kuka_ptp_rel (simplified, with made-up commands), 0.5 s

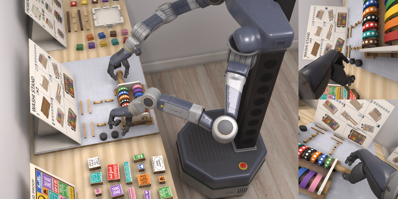R joints 24 53 -69 91 29 -75 56, 555 -23 76, -1 21 -98, 100 3 -1, 30, tips 15 23 124, 24 69 125, 7 69 125, -10 42 59, -22 41 52. L joints 60 65 -86 92 45 -52 -15, 595 282 78, 33 37 -87, -75 66 0, 30, tips 15 -15 124, 15 -78 125, 6 -44 74, -10 -40 66, -21 -39 60. Torso joints 545. Base. Camera 578 1304 1476, -8 -64 -77, -99 14 -2

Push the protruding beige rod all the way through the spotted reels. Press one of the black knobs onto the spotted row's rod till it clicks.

R: PTP_REL {A1 26.45, A2 -16.28, A3 4.78, A4 -0.72, A5 31.90, A6 16.88, A7 -30.22}
R: GRIP(29.8)
R: SET_ring({ring_x 0.1, ring_y -1.2, ring_z 4.8})
R: SET_little({little_x 0.5, little_y -1.6, little_z 5.3})
L: PTP_REL {A1 -2.18, A2 -1.93, A3 -1.54, A4 -3.48, A5 -0.92, A6 4.35, A7 -3.55}
L: GRIP(30.7)
